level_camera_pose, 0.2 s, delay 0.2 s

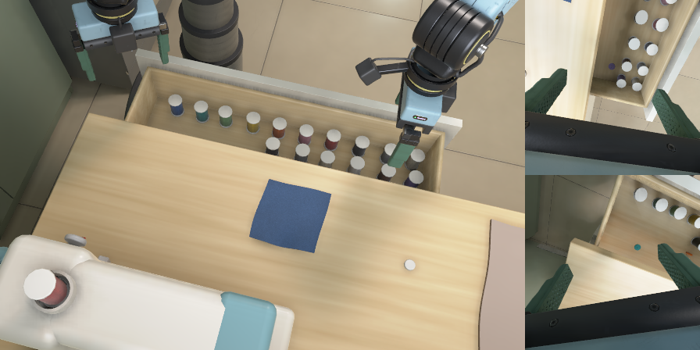R -198 650 498, -6 100 -3, 93 7 36, 110. L 239 656 387, -2 100 -6, 23 6 97, 110. Camera 759, 3 91 42, 100 -3 0
R450663375494600497593507536110 L560664347498600494523506597110

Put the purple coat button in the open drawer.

done
